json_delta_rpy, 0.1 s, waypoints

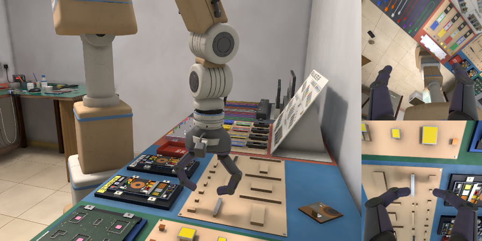R 111 -572 843, 0 1 -100, -73 68 1, 43, tips 0 -30 130, 0 29 131. L 397 99 1287, 0 0 -100, 0 -100 0, 126, tips 0 75 146, 0 -74 147. Base. Camera -168 -1044 1145, 41 88 -26, 91 -42 0

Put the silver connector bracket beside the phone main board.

{"right": {"position": {"x": 3.1, "y": -25.3, "z": -2.9}, "rotation": {"roll": -0.4, "pitch": 0.1, "yaw": 0.0}, "thumb": {"thumb_x": 0.0, "thumb_y": -0.1, "thumb_z": 0.0}, "index": {"index_x": 0.0, "index_y": 0.3, "index_z": 0.1}}, "left": {"position": {"x": 0.1, "y": 0.5, "z": 0.0}}}
